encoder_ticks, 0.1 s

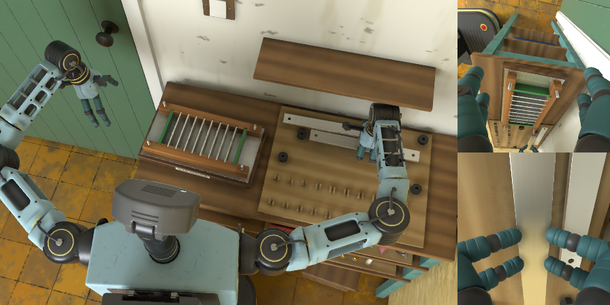R joints 94 78 -100 78 92 -80 11, 475 -527 33, 7 0 -100, 98 -19 7, 22, tips 19 -19 108, 19 19 109, -19 19 109, -19 -19 108. L joints 103 54 -88 87 -71 95 35, 512 245 186, -1 -24 -97, 100 -1 0, 112, tips 19 66 131, 19 -66 131, -19 -66 131, -19 66 131. Torso joints 578. Base. Camera -209 -183 1409, 43 5 -90, 5 -100 -3
3113,2935,910,2939,3093,1141,2174,22,19,-19,108,19,19,109,-19,19,109,-19,-19,108,3223,2661,1045,3037,1240,3130,2446,112,19,66,131,19,-66,131,-19,-66,131,-19,66,131,578,0,0,2048

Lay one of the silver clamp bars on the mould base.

3117,2999,935,3137,3064,1184,2305,7,19,-11,103,19,6,101,-19,6,101,-19,-7,100,3222,2661,1045,3036,1239,3129,2446,112,19,66,131,19,-66,131,-19,-66,131,-19,66,131,578,0,0,2048
